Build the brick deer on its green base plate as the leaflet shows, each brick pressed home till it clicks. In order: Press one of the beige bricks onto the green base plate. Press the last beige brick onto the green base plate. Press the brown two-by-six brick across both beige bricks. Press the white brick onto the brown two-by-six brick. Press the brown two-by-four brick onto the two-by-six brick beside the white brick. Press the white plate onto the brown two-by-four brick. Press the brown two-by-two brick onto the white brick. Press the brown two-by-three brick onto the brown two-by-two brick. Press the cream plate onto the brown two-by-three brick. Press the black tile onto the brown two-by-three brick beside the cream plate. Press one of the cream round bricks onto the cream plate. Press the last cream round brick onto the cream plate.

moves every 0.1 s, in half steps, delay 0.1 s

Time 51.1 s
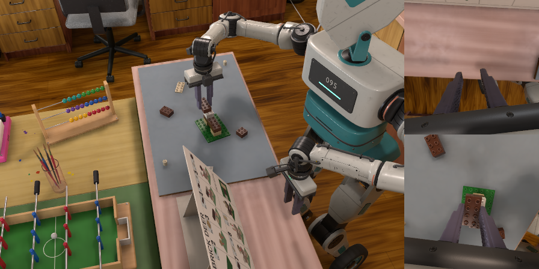C547 R495794557499600500592501539030e520749624 L559799446500600500463500593037e624720408

R528552472
R511546489
R502530498
R500512500
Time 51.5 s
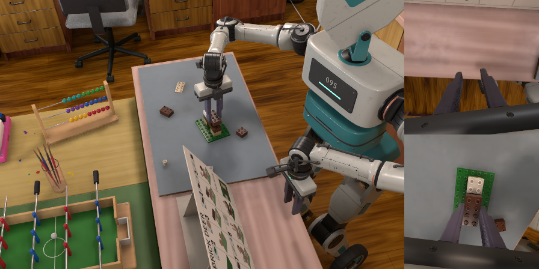C547 R502803549500600500592500539030e518752621 L559799446500600500463500593037e624720408

R500502500
hold
hold
R498502502
R498506502
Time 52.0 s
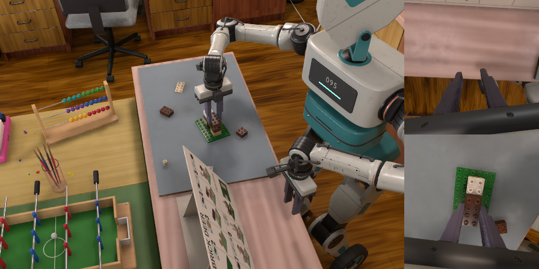C547 R502804549500600500592500540030e518753621 L559799446500600500463500593037e624720408

R500508502
R500506502
hold
R500502500
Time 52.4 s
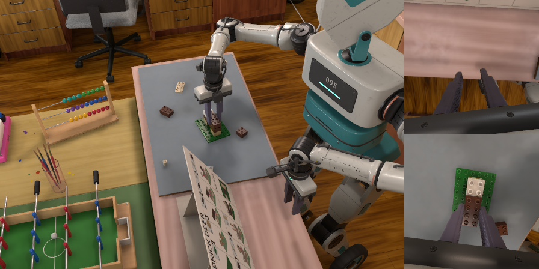C547 R502806550500600500592500539030e519753622 L559799446500600500463500593037e624720408

hold
R498502502
R498502500
hold
R500502498
hold
R500508498
R500516500
R500524500
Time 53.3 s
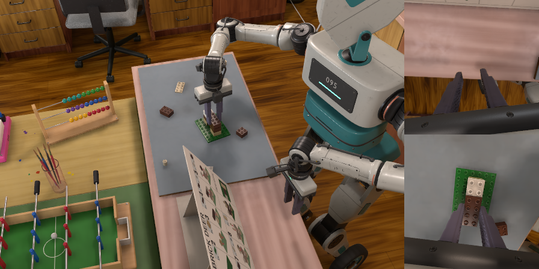C547 R502806550500600500592500539030e519753622 L560799446500600500463500593037e624720408

R500532500
R500530500
hold
R500518500
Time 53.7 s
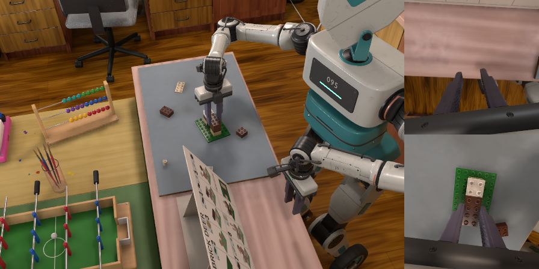C547 R502807550499600500592501540030e519754622 L560798446500600500463500593037e624720408

R500506500
R500502500
hold
hold
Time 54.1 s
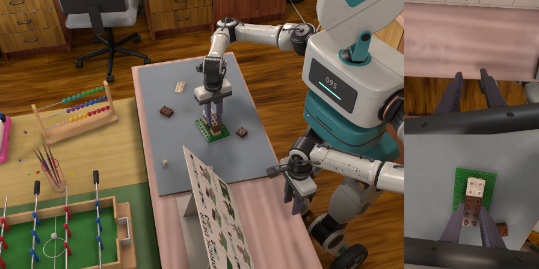C547 R502807550500600500592500539030e519754622 L559799446500600500463500593037e624720408

hold
R500502500500500500524
R500500500
hold
R500498500
R500484500
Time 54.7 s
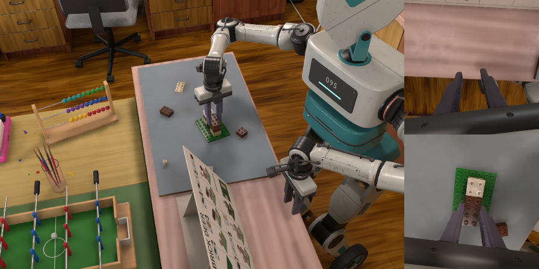C547 R502807550500600500592500540030e519754622 L559799446500600500463500593037e624720408

R500468494500502500500
R496462470498510498500
R492466442496516498500e472486450
R488484421496522498500e469488438
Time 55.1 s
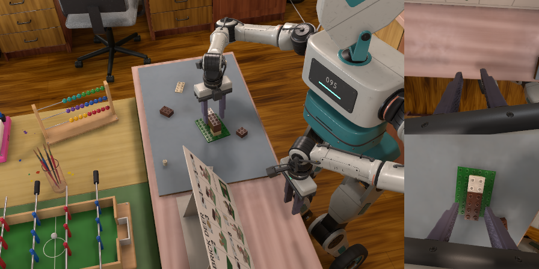C547 R502801547500600499593500536054e517753619 L560798446500600500463500593037e624720408

R487504409494528498500e473502430
R489520405492530499500e479512427
R487526405492528501500
R487528405492528501500
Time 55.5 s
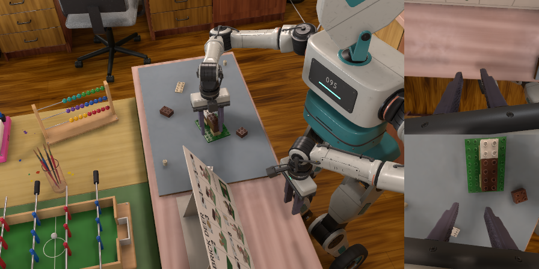C547 R499801528501600495598500518054e511752603 L559799446500600500463500593037e624720408

R487528407492528501500
R488530417492526501500
R491530430494522500500
R495526452496514502500
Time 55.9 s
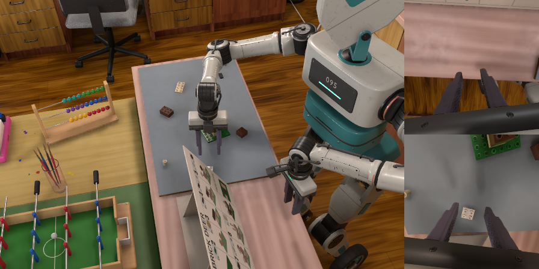C547 R496807508500600490600499497054e509756587 L559799446500600500463500593037e624720408

R496522472496508502500
R497514488
R498504496
hold
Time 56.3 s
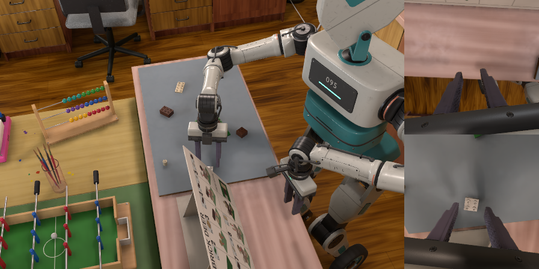C547 R495811501499599488599500489054e510758582 L559799446500600500463500593037e624720408

hold
R500512500
R498524500
R498530500
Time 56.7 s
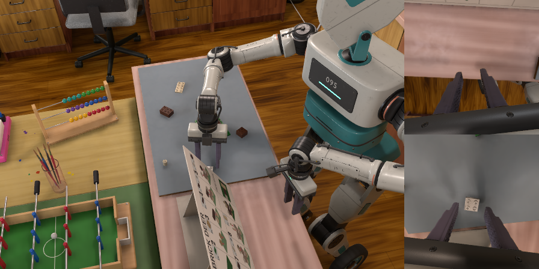C547 R495813501499599488599500489054e510758582 L559799446500600500463500593037e624720408

R500528500
R502522500
R500514500
hold
